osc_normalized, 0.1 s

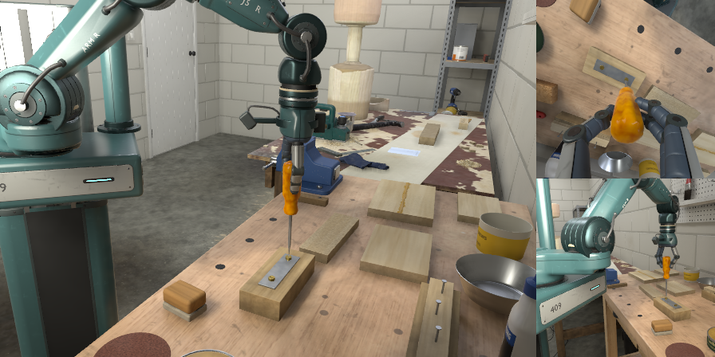R 296 414 185, 0 0 -100, -96 28 0, 19, tips 0 -17 122, 10 18 122, -10 15 122. Camera 890 146 417, -88 33 -33, 34 94 3

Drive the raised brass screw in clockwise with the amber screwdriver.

[-0.005, 0.003, -0.012, -0.001, 0.001, 0.007, 0.92, 0.000, 0.000, 0.000, 0.000, 0.000, 0.000, 0.000, 0.000, 0.000]
